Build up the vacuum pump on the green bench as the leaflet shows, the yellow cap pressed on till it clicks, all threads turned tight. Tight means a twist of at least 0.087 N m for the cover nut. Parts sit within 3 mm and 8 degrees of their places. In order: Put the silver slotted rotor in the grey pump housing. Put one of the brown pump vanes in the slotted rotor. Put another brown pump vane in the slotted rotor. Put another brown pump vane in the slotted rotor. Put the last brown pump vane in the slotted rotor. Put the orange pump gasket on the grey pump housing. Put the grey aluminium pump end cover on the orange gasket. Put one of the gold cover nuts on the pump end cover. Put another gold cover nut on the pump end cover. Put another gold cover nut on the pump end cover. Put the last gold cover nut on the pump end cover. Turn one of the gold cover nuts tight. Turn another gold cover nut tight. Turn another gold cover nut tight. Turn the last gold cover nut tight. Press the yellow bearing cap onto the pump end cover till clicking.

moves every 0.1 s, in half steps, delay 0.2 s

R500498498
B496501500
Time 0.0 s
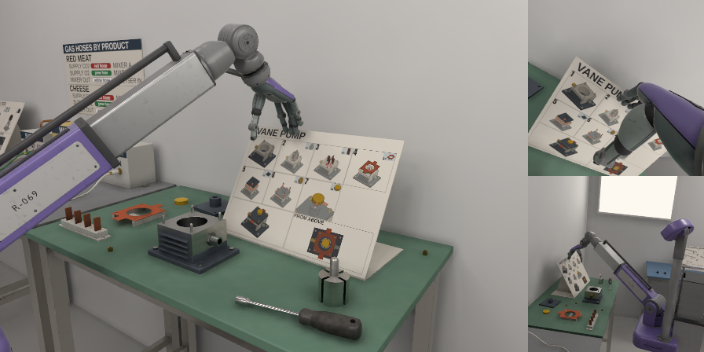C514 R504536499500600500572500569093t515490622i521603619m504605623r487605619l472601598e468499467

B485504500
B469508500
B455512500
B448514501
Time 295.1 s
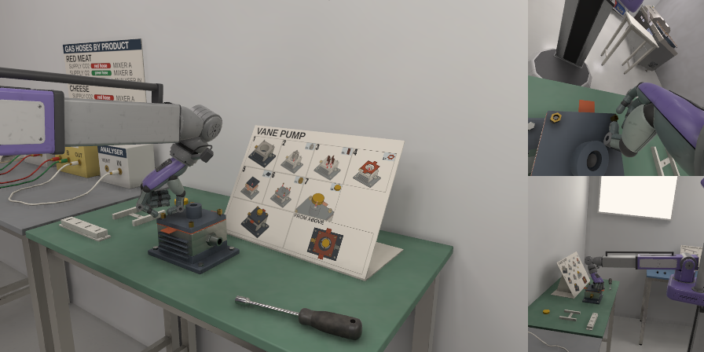C514 R442580473503600505409505459004t517531604i518564605m507536587r492531578l482533570e451526464

hold
R500498498t500501499i500499500
Rt500504499i500496499
Rt500505500
Ri500495499
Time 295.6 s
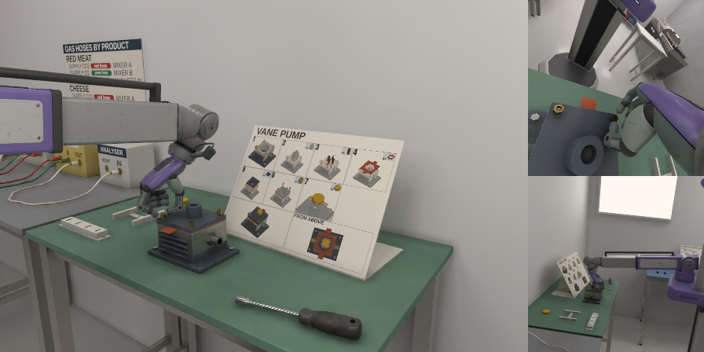C514 R442580473503600505412505453003t517531604i518564605m507536587r492531578l482533570e449526466

Ri500496499
Ri500496500
Rt500497499i500496499
Ri500498500
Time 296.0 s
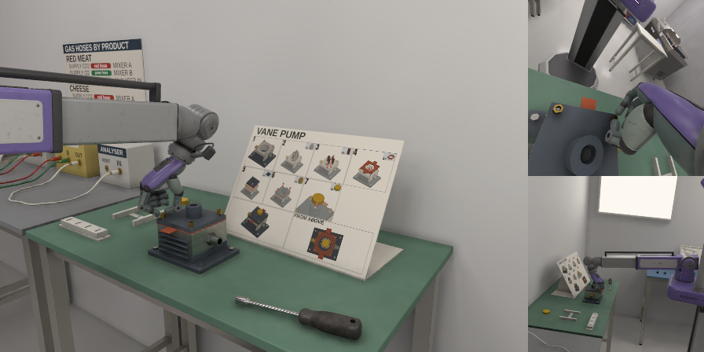C514 R442580473503600504412505453000t517536604i519559604m507536587r492531578l482533570e449526467

R500498498500504500500t501503498i501497498m500500499r500500499
R502500498496540503500m500500497r500499497l501499499
R504500499493586507500i501497498m500499497l501499498
R506500497495618509500t500504499i500497498m500499497r500499497
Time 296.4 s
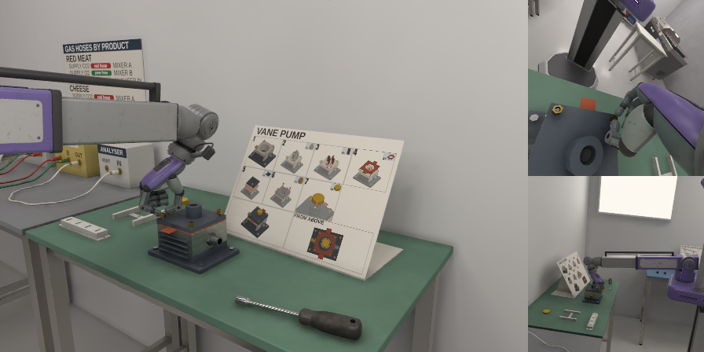C514 R442580473503600504411505455000t518536603i519557603m507536586r492531578l482533570e449526466

R506500497499630506500i500497499r500500497
R503500495500636502500l501500499
R501500494500634500500m500500499
R501502494502632500500t501504498i501496498
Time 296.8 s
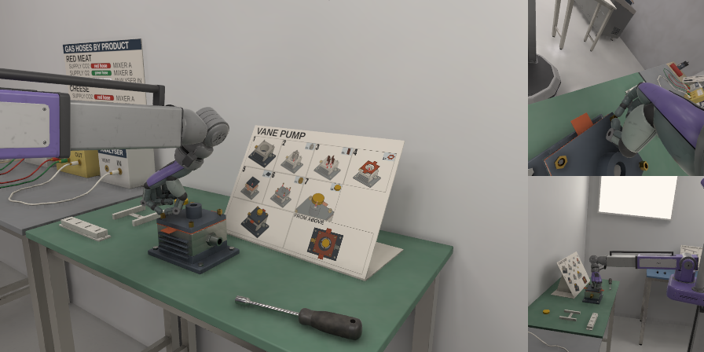C514 R443580473501600499404501529000t517537603i519556603m507535583r492530575l482531568e455526453

R499502494502634500500
R499502494502634500500m500499498r500499498l501500499
R497502492502632498500
R497502492502628498500t501505497i501495498
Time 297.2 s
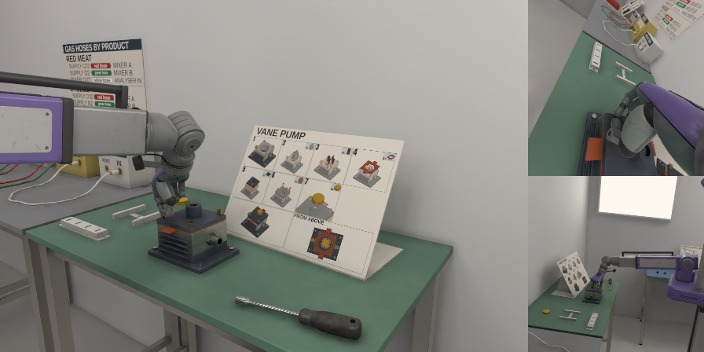C514 R444580473500600498460501592000t517538604i520556603m507535582r492531574l482531567e444526433

R495502495502620498500
R495502495502614498500t501507496i501493497m500500499r500500498l501500499
R493502497502610498500
R493504497499612496500t502509495i501492496m500500498r500500497
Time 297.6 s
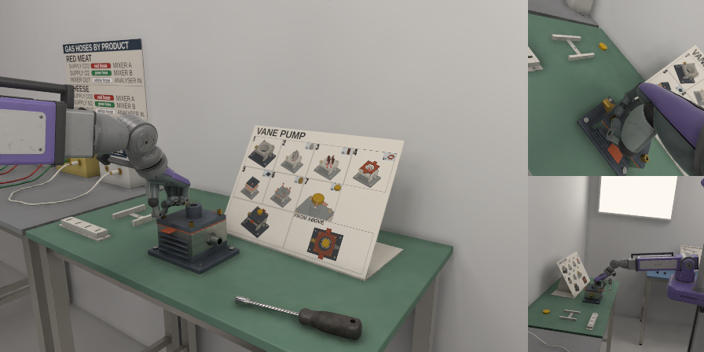C514 R444580472499600499540501592000t517538604i520556603m507534581r492530573l483531566e425525425

R494504499500618498500
R494504499498628498500t502510494i501490495l501500499
R494504501500632498500
R494504501498634498500t502511492i501489494m500499499r499500498
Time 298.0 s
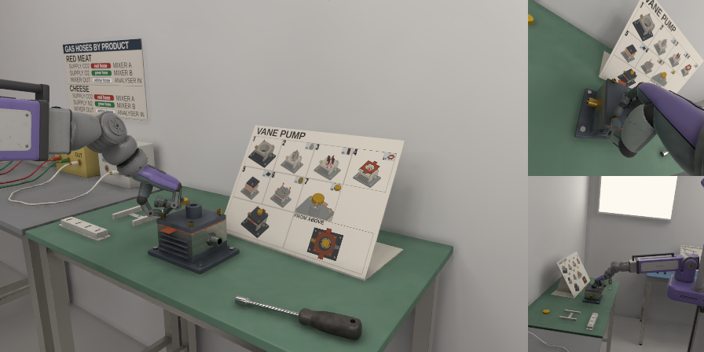C514 R443580471498600500592501540000t517538604i521556603m507534579r492530571l483531564e410525432

R494504503498634498500t502512492m500499498r499500498
R496504503496634501500t502513491i500489493r499500498l501500499
R496504503496632501500
R496504503498632500500t502515490i503488492m500500499r500500497
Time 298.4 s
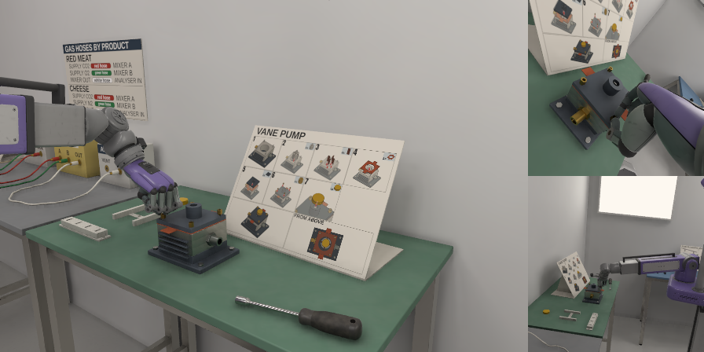C514 R442580471500600501589501455000t518538604i519556603m507533578r492530570l483531563e406526454

R498504502506632501500
R498504500512626500500t502516489i503487491m500500498r500500497l501500499
R498504500510584499500
R500504498502540500500t502517488i503486491
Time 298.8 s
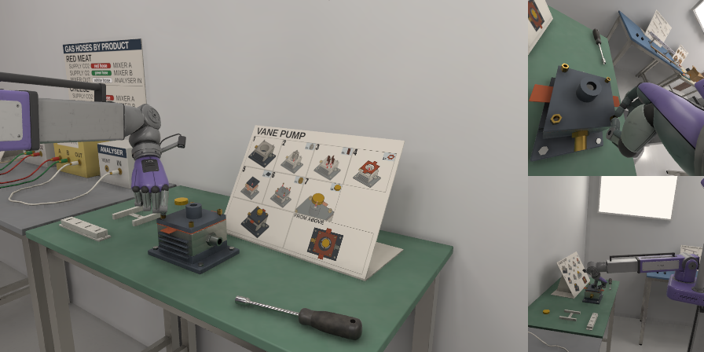C514 R442580472501600504524503403000t518538604i519556603m507533577r492530569l483531562e419526473

R500504498
R500504498500502502500t502518486i503485490m500500499r500500497l501500500
hold
Rt502519485i503484489m500499498l501500499
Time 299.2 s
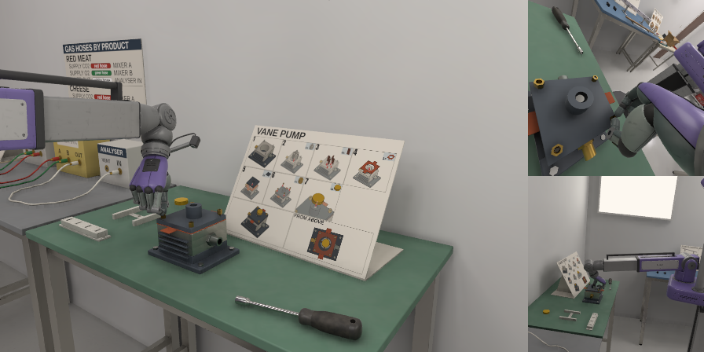C514 R442580472503600505497505400000t518538604i520556603m507533575r492529568l483531561e427525475

Rt501511493i501492495m500500499r500500499
R500504498500498500500t500499500i499500500m500500501r500500501l500500501
Ri500501500l500500501
R500504498500496500500
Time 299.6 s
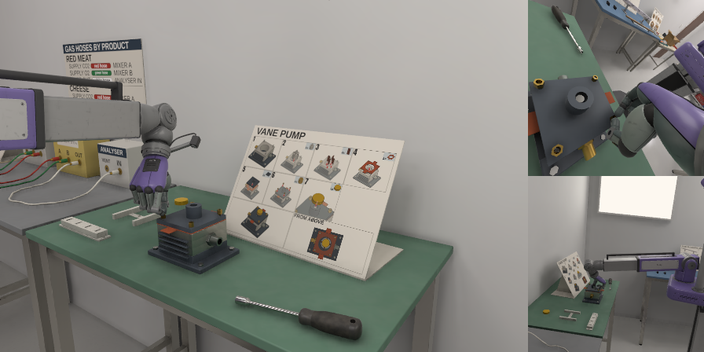C514 R442580472503600506496506400000t518538604i519556603m507533574r492529567l483531559e427525475

R500502498496472501500t500498500i500502501
R501502496490426503500
R501502496488388504500t500494501i499506503l500500501
R501502496492370501500i499509503m500501503r499500503l500501504
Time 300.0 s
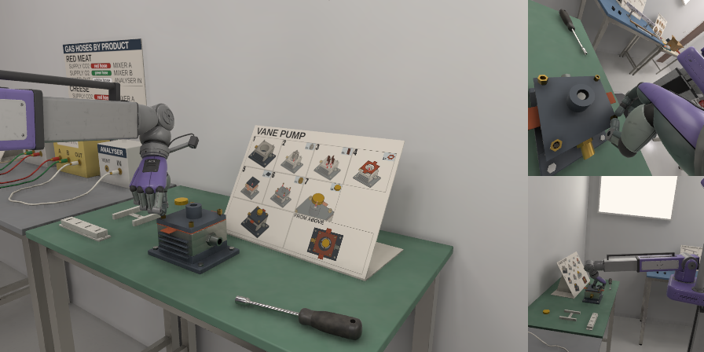C514 R442580472502600505508504400000t518536604i520557602m507533575r492529568l482531560e426526475

R501500496498366498500t499497500i498509503r499500505l500501505
R501498494500364498500i499505501m499502509r499500505l500501505
R503498493500366498500i499500500m499502508r500500505l500501504
R503498495502366498500m500501503r500501503
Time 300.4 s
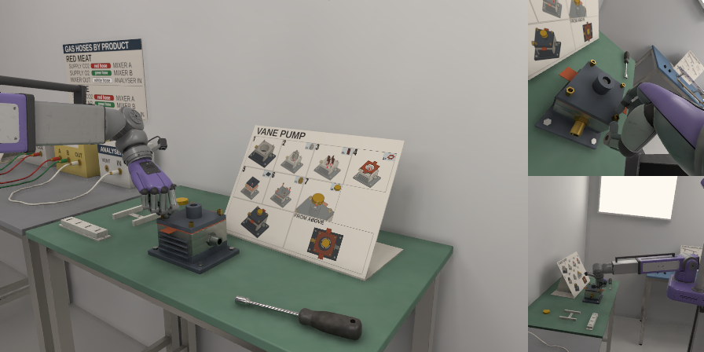C514 R442581472499600500579501438003t518531604i518566605m507534578r492529572l482531564e411527465

R503498495502366498500i500498499m500501503r500501503l500501502
R503498495504366499500m500501503l500501502
R504498497504370499500m500501503r500501502l500500504
R504496499504378499500i500499500
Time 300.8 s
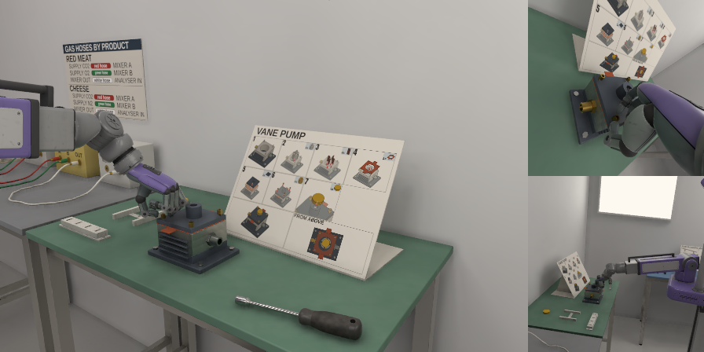C514 R443581472499600498598501520003t517531604i518565605m507535584r492530576l482532567e406526443

R504496499504384499500
R504496499504390499500
R504496499504390499500
R504498501502384502500
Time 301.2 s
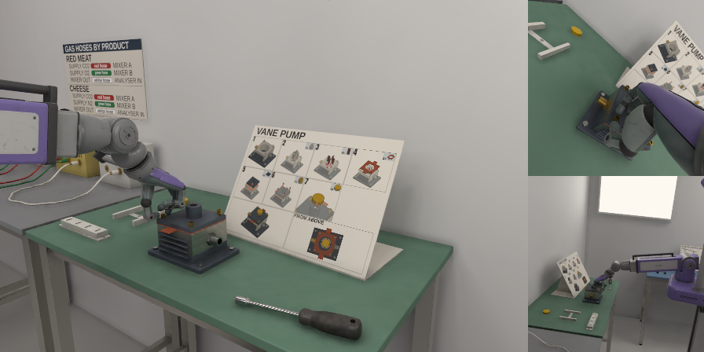C514 R443581472500600498554502584003t517532604i518564605m507536586r492531578l482532570e416526427

R502498502502376502500
R501498504503368504500
R500496502503364504500
R500498502500366502500
